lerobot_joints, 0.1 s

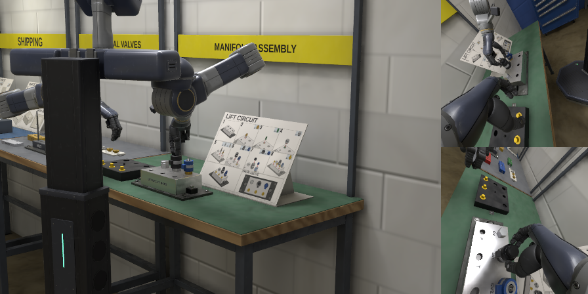R joints 19 108 -113 100 72 -38 56, 479 26 142, -1 -1 -100, 77 63 -1, 37, tips 15 21 124, 24 73 125, 7 73 125, -10 41 65, -21 39 60. L joints 73 80 -78 87 114 -88 -69, 433 307 180, 0 0 -100, -12 99 0, 50, tips 15 -14 125, 24 -79 125, 7 -79 125, -10 -40 66, -22 -39 60. Torso joints 663. Base. Camera -1443 -1138 571, 88 45 -18, 45 -89 0
{"right_j1.pos": 19.0, "right_j2.pos": 108.2, "right_j3.pos": -113.4, "right_j4.pos": 99.9, "right_j5.pos": 72.4, "right_j6.pos": -38.4, "right_j7.pos": 55.6, "right_grip.pos": 39, "right_thumb_x.pos": 15.0, "right_thumb_y.pos": 20.9, "right_thumb_z.pos": 124.4, "right_index_x.pos": 23.7, "right_index_y.pos": 73.1, "right_index_z.pos": 125.1, "right_middle_x.pos": 6.7, "right_middle_y.pos": 72.6, "right_middle_z.pos": 125.0, "right_ring_x.pos": -9.9, "right_ring_y.pos": 41.0, "right_ring_z.pos": 65.1, "right_little_x.pos": -21.4, "right_little_y.pos": 39.3, "right_little_z.pos": 59.5, "left_j1.pos": 73.1, "left_j2.pos": 79.6, "left_j3.pos": -77.7, "left_j4.pos": 86.5, "left_j5.pos": 113.7, "left_j6.pos": -88.4, "left_j7.pos": -69.0, "left_grip.pos": 52, "left_thumb_x.pos": 14.7, "left_thumb_y.pos": -14.1, "left_thumb_z.pos": 124.5, "left_index_x.pos": 23.7, "left_index_y.pos": -79.4, "left_index_z.pos": 125.4, "left_middle_x.pos": 6.5, "left_middle_y.pos": -79.3, "left_middle_z.pos": 125.5, "left_ring_x.pos": -9.9, "left_ring_y.pos": -40.3, "left_ring_z.pos": 66.1, "left_little_x.pos": -21.6, "left_little_y.pos": -38.8, "left_little_z.pos": 59.7, "t1.pos": 663.1, "forward.pos": 0.0, "left.pos": 0.0, "turn_left.pos": 0.0}

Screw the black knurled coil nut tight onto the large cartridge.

{"right_j1.pos": 22.7, "right_j2.pos": 105.3, "right_j3.pos": -111.5, "right_j4.pos": 96.5, "right_j5.pos": 87.9, "right_j6.pos": -32.5, "right_j7.pos": 25.0, "right_grip.pos": 39, "right_thumb_x.pos": 15.6, "right_thumb_y.pos": 20.7, "right_thumb_z.pos": 124.4, "right_index_x.pos": 23.0, "right_index_y.pos": 73.3, "right_index_z.pos": 125.0, "right_middle_x.pos": 5.7, "right_middle_y.pos": 72.5, "right_middle_z.pos": 125.0, "right_ring_x.pos": -9.9, "right_ring_y.pos": 40.0, "right_ring_z.pos": 65.5, "right_little_x.pos": -21.3, "right_little_y.pos": 39.4, "right_little_z.pos": 59.8, "left_j1.pos": 73.1, "left_j2.pos": 79.6, "left_j3.pos": -77.7, "left_j4.pos": 86.5, "left_j5.pos": 113.7, "left_j6.pos": -88.4, "left_j7.pos": -68.9, "left_grip.pos": 52, "left_thumb_x.pos": 14.8, "left_thumb_y.pos": -13.7, "left_thumb_z.pos": 124.5, "left_index_x.pos": 23.7, "left_index_y.pos": -79.4, "left_index_z.pos": 125.4, "left_middle_x.pos": 6.5, "left_middle_y.pos": -79.3, "left_middle_z.pos": 125.5, "left_ring_x.pos": -10.0, "left_ring_y.pos": -40.2, "left_ring_z.pos": 66.2, "left_little_x.pos": -21.4, "left_little_y.pos": -38.8, "left_little_z.pos": 59.8, "t1.pos": 663.0, "forward.pos": 0.0, "left.pos": 0.1, "turn_left.pos": 0.0}
